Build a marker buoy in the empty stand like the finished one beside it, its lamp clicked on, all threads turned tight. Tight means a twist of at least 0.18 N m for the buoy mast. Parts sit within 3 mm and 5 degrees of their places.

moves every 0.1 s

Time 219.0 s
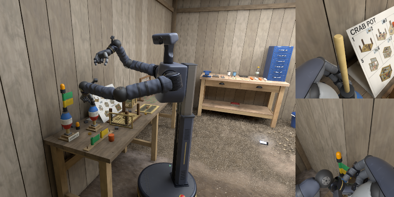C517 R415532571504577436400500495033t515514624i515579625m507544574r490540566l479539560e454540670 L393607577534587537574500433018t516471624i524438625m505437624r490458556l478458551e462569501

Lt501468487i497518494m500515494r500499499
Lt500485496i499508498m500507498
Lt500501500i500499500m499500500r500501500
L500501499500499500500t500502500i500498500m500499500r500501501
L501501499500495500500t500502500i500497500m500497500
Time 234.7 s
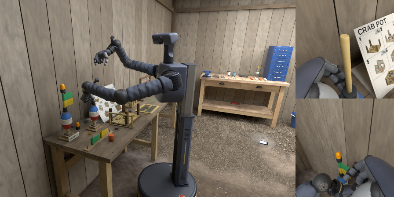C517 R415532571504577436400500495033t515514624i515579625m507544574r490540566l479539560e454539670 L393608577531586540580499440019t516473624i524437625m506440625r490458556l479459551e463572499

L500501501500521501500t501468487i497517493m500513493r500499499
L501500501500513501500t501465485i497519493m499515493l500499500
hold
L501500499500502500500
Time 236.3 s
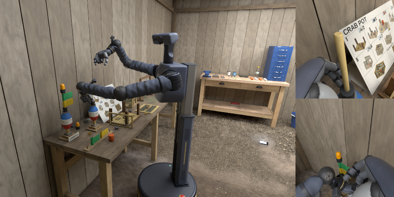C517 R415532571504576436400500495033t515514624i515579625m507544574r490540566l479539560e454540670 L393608577538586533565500424038t515480624i524427626m505428625r490459560l478459554e461570508

Lr500501507l501502505
Ll500500503
hold
Lr500500502l500500502
hold
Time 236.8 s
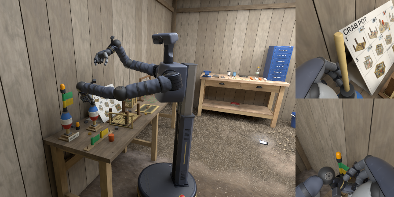C517 R415532571504576436400500495033t515514624i515579625m507544574r490540566l479539560e454540670 L393608577538586533565500424038t515480624i524427626m506427625r490460566l478460559e461570508

hold
L501500500500496500500
L501499499500490500500l501501501
L501500497499483500500e506503469
L502499497500477500500
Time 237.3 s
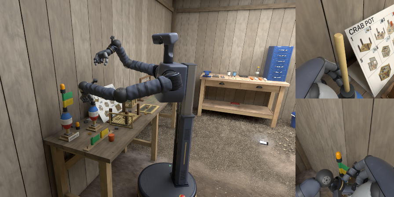C517 R415532571504576436400501495033t515514624i515579625m507544574r490540566l479539560e454540670 L393608577533587537575500434038t515480624i524427626m506427625r490460566l479461560e462571501

L503500498500472500500
L504500499500469500500
L504499500500467499500e508503480
L504499501501466499500e508516491
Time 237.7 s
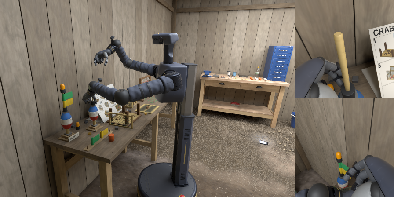C517 R415532571504576436400500495033t515514624i515579625m507544574r490540566l479539560e454540670 L394608577514587547596499472038t515480624i524427626m506427625r490460566l479461560e466570488

L503499501501467500500e505517500
L501499500500472501500
L501499500500481500500
L500500500500490500500
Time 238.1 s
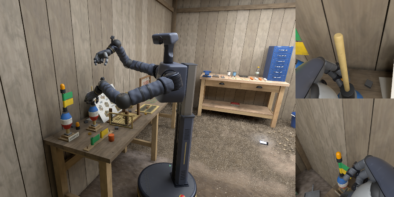C517 R415532571504576436400500495033t515514624i515579625m507544574r490540566l479539560e454540670 L394608577494587550599500512038t515480624i524427626m506427625r490460566l479461560e467576489

L500500500500497500500
L500500500
hold
hold
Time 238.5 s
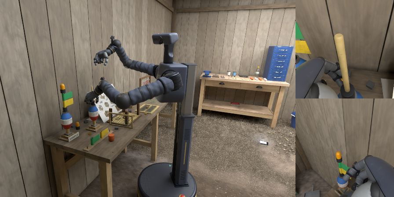C517 R415532571504576436400500495033t515514624i515579625m507544574r490540566l479539560e454540670 L394608577493587549599500514038t515480624i524427626m506427625r490460566l479461560e467576489

Lt500498501i500503500m501502501
Lt500496500i500506500m501504500
Lt500495500m500505500
Lt500495500i500506500m500506500
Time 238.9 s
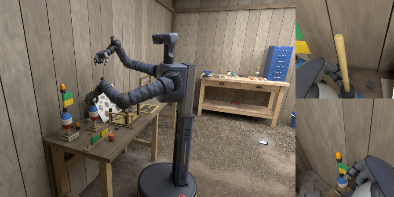C517 R415532571504576436400500495033t515514624i515579625m507544574r490540566l479539560e454540670 L394607577493587549599500514029t515476624i524432626m506431625r490460566l479461560e467576489

Lt500496500i500506500m500505500
Lt500496500i500506500m500505500
L500499500t500496500i500506500m500505500
L500500500500501500500t500501500i500501500m500505500
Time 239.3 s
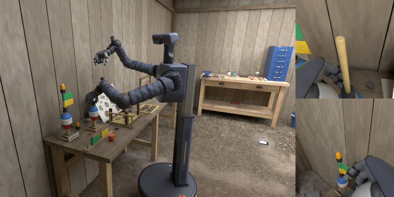C517 R415532571504576436400500495033t515514624i515579625m507544574r490540566l479539560e454540670 L394607577493587549599500514022t515474625i524437626m506436626r490460566l479461560e467576489

L499500500500505500500t501492498i499505498m500503498
L499500499500510500500t502477493i498511496m499509496r500499498l500500498
L499500499500515499500t502470490i498514495m499510495r500500497
L498500500500519499500t502472490l501500497
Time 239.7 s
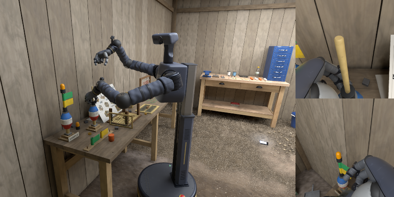C517 R415532571504576436400500495033t515514624i515579625m507544574r490540566l479539560e454540670 L394608577502587550600499497019t516472624i524438625m506438625r490460564l479461558e467575488

L498499500500521500500t502472490i497515495m500512495r500500497
L498499501501522501500t501469488i497516494m500513495r500500497l501499497
L498499501501523501500t500466485i496518493m500514494r500500497
L499499501501523500500t499463483i497518492m500515493r500500497l500500498
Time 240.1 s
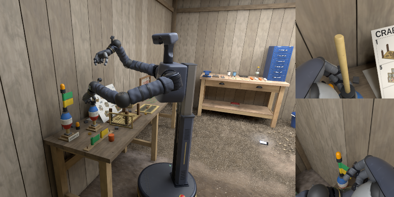C517 R414532571504577436400501495033t515514624i515579625m507544574r490540566l479539560e454540670 L393608577517587547594500466018t520472624i523439625m506439624r490460561l479460555e466574490

L499499501500522500500i497518493r500500497l500500498
L500499501500522500500t498463483l500500498
L500499501500522500500m499515494r500499498l500499498
L500499501500520499500t496463484
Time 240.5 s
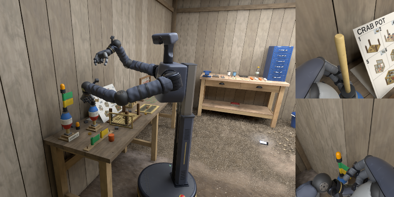C517 R414532571504577436400501495033t515514624i515579625m507544574r490540566l479539560e454540670 L393608577530587539579500439018t520472624i524439625m506439624r491460558l479460552e464574498

L501499501500513499500
Lt495463483r499499499l500499499
hold
L501499499
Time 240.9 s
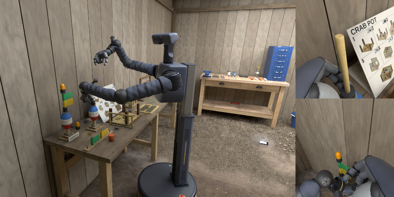C517 R414532571504576436400500495033t515514624i515579625m507544574r490540566l479539560e454540670 L393608577533587537575500434018t520472625i524439625m505439624r490459557l479459552e462573502

Lt494463483r500499499l500499499
Lt497472489i498513495m500511496
Lt497490498i499505499m500504499
Lt500501500i500499500m500499500r500501501l500501501
Lt500502500i500498500m500498500
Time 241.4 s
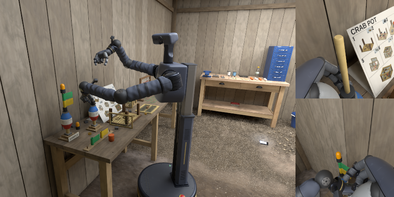C517 R415532571504576436400501495033t515514624i515579625m507544574r490540566l479539560e454540670 L393608577534587537575500433020t520474625i524438626m505438624r490459557l478459551e462573503

Lt500503500i500497500m500496500
Lt500504500i500496500m500496500
Lt497508500i500488500m500489501r500500502l501501503
Lt496505500i500490500m501492501r500501506
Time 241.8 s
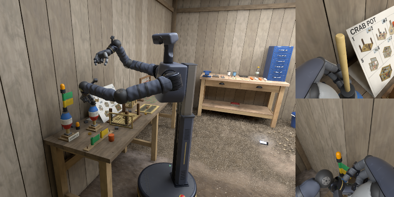C517 R415532571504576436400500495033t515514624i515579625m507544574r490540566l479539560e454540670 L393608577534586537574499433034t519480625i524430626m505430625r490459558l478460553e462573503

hold
Lt497499500i499499500r500500503l501502503
Lr500500502l501502503
Lr500500502
hold
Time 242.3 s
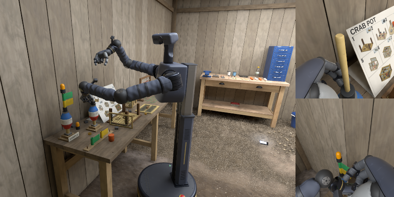C517 R415532571504576436400500495033t515514624i515579625m507544574r490540566l479539560e454540670 L393608577534586537574499433037t515480625i523427626m506427625r490460565l479462558e462573503

Lr500500502l500499501
hold
R502500500t500504500i500496500 L500498499t500501500i500498500m500498501
R510500498t500505500i500495500 L497491497m500498501l500500501
R519501496i500495500 L494483493m500498500l500500501
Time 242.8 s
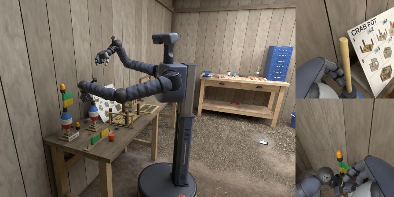C517 R417532571504576436400500495027t515517624i515576625m507544574r490540566l479539560e454539670 L392605576534586537574499433040t515480625i523425626m506426626r490460566l479461559e462572503

R528503494t500504500i500495500 L491475490
R535506493t500504500 L490473485500499500500
R540513490 L494484474501493501500e503492475
R541521488501499500500i500497500 L500500462502486500500e513507453
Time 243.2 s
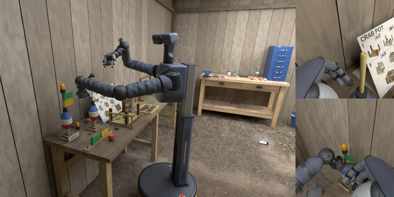C517 R432536568503576435400500495022t515521624i515572625m507544574r490540566l479539560e455539671 L389597568531587540579500438040t515481625i523425626m506425625r490460566l479461559e462566500

R534534486501498500500t501507499i501491498m500500498r500500498l500501498 L505512459503483500500
R524544486t500501500i500498500m499500500r499500500l500501500 L507517464503482500500
R512551489i500502500l500500501 L507519471502481499500
R501553493500498500500i499505501m500500501r500500501l500499501 L507517477502481499500
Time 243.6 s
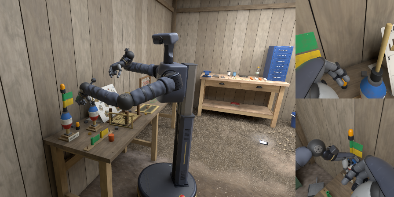C517 R441555562504577436400500493018t515523624i516569625m506544574r490540566l479539560e453546670 L391604553519585550593502462040t515481625i523425626m506425625r490460566l479461559e471573480

R492554494 L507515480503482500500
R487553494 L507514480503482500500
R485553493501498500500 L506514480502482500500
R484553494 L506514481502481500500
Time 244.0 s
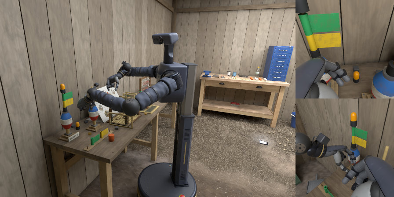C517 R436579559506577437401500490020t515522624i515571625m506544574r490540566l478539560e454560671 L394610545504583556599503488040t515481625i523425626m506425625r490460566l479461559e480577468

R483553495500499500500 L507513482503481499500e517504482
R483552495500499500500 L507514483503482499500
R483552494500499500500e505524498 L507514483503482500500
R483553494500499500500 L507514482503481500500
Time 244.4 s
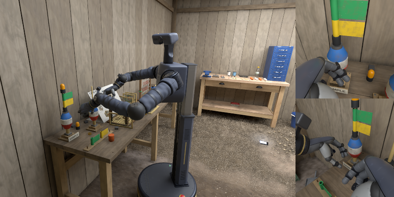C517 R428601557508577437401500488020t515522624i515571625m506544574r490540566l478539560e457572671 L396616538488580559599503516040t515481625i523425626m506425625r490460566l479461559e487580462

R484553494500499500500 L507515480502481500500
R484552494500499500500 L507516480502481500500
R484550494 L507518478503481500500
R486548494 L508519475503482500500
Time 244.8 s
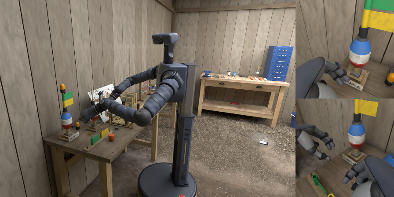C517 R422623554509577437401501487020t515522624i515571625m506544574r490540566l478539560e459582667 L399623528472578556590502543040t515481625i523425626m506425625r490460566l479461559e495588459

R488543494500500501500 L509521474502484499500e518512494
R490538493 L509520474502486499500e516509494
R491532494 L507517478501489500500e515508496
R493527494500500500500 L505514482501491500500e512507497
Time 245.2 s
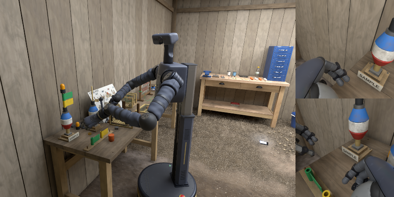C517 R417639551509577437401500486020t515522624i515571625m506544574r490540566l478539560e460590662 L402631518462577552581500559040t515481625i523425626m506425625r490460566l479461559e503592457

R496521493 L503509490
R499516493
R500508495
hold
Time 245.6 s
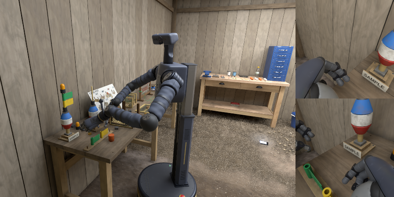C517 R417645549509577437401500486020t515522624i515571625m506544574r490540566l478539560e461594659 L402633516461577551579499561040t515481625i523425626m506425625r490460566l479461559e504593457

hold
hold
R501506494
R501513488
R502518485
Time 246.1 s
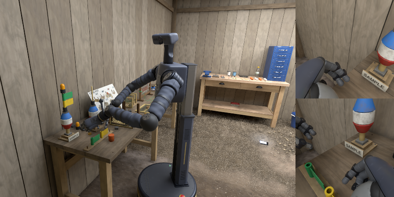C517 R417647546509577437401500486020t515522624i515571625m506544574r490540566l478539560e461596656 L402632517461577551579499561040t515481625i523425626m506425625r490460566l479461559e504593457

R502518485
R502516487
R502512490e506512488
R501509494e508513491
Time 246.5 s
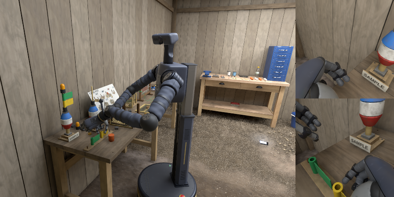C517 R418654541509577437401500486020t515522624i515571625m506544574r490540566l478539560e463601650 L402632516461577551579499561040t515481625i523425626m506425625r490460566l479461559e504593457

R501506496e508511494
Re505507497
hold
hold
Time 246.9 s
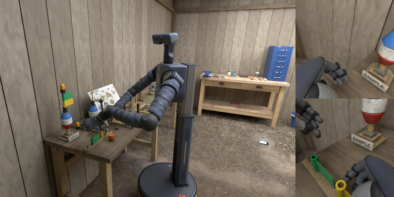C517 R418656540509577437401500486020t515522624i515571625m506544574r490540566l478539560e465604648 L402633516461577551579499561040t515481625i523425626m506425625r490460566l479461559e504593457

hold
R499500500t500505500i500495500
hold
Rt500505500i500495500
Rt500504500i500495500
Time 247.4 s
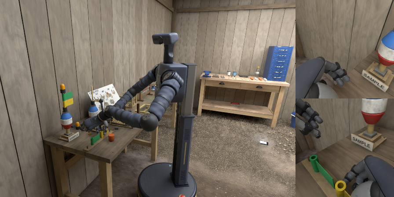C517 R418656540509577437401500486013t515527624i515566626m506544574r490540566l478539560e465604648 L402633516461577551579499561040t515481625i523425626m506425625r490460566l479461559e504593457

Rt500503500i500495500
Rt499503500i500494500
Rt500504500i501494500
Ri501494500
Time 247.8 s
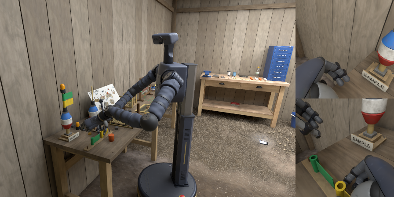C517 R418656540509577437401500486007t515530625i516561626m506544574r490540566l478539560e465604648 L402632516461577551579499561040t515481625i523425626m506425625r490460566l479461559e504593457

Rt501504499i501495498
R500499500t501512496i502488495m500500498r500500497l501501498
R500493500t502520493i503481492m500500497
R500486500t502521493i503480492r500500497l501501497
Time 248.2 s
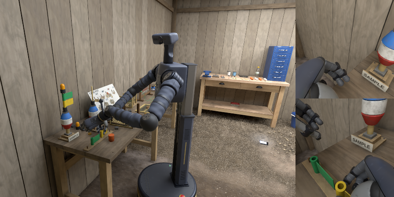C517 R418654540509577437401500486005t515531624i516559625m506544572r490540564l479540558e465604648 L402633516461577551579499561040t515481625i523425626m506425625r490460566l479461559e504593457

R501478501m500500497r500500497l501500497
R502471504m500500497r500500497
R504464509501499500500m500500497r500500497l500500498
R506459514t503521493m500500497r500500497l500500498
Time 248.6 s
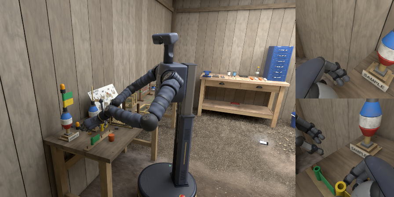C517 R419641542509578438401500486005t515531624i516559625m507544569r490540561l479540555e462599653 L402633516461577551579499561040t515481625i523425626m506425625r490460566l479461559e504593457

R509454518
R510451521m500500497r500501497l500501498
R510450523
R511449524
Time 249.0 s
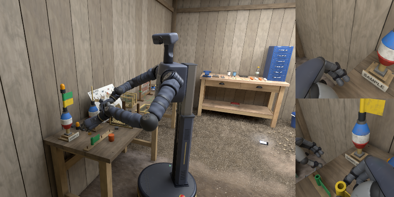C517 R423620552509578438401500486005t515531624i516559625m507544566r490541558l479541553e460589663 L402632516461577551579499561040t515481625i523425626m506425625r490460566l479461559e504593457

R511450524501500499500m500500497r499501499l500501498
R511450524
R511450525
R511450525m500501499r500501499
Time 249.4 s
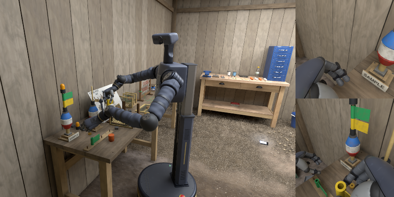C517 R428599562509579439401500486005t515531624i516559625m507544563r490541557l478541551e460577673 L402633516461577551579499561040t515481625i523425626m506425625r490460566l479461559e504593457

R510450525501500499500
R508450525
R504450526
R499450528501499500500
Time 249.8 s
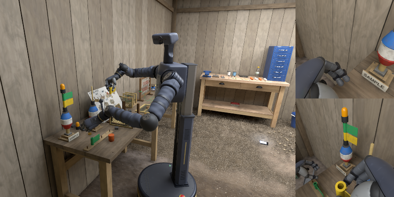C517 R430577573509579440401501486006t515531624i516559625m507545563r490542556l478541551e463565682 L402633516461577551579499561040t515481625i523425626m506425625r490460566l479461559e504593457

R490453528
R480458528
R467468526
R457479523
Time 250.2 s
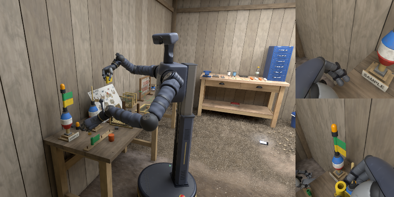C517 R420561585510580440401501485006t515531624i516559625m507545563r490542556l478541551e466556687 L402632516461577551579499561040t515481625i523425626m506425625r490460566l479461559e504593457

R452490517501500499500
R452497513
R457502509
R463504506
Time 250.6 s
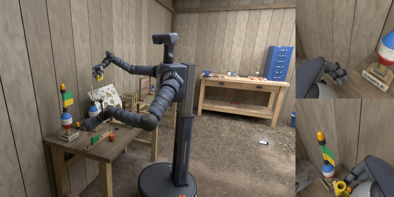C517 R401560590511580441401503485006t515531624i516559625m507545563r490542556l478541551e463556683 L402633516461577551579499561040t515481625i523425626m506425625r490460566l479461559e504593457

R470506502
R476508499
R487510495
R496509492
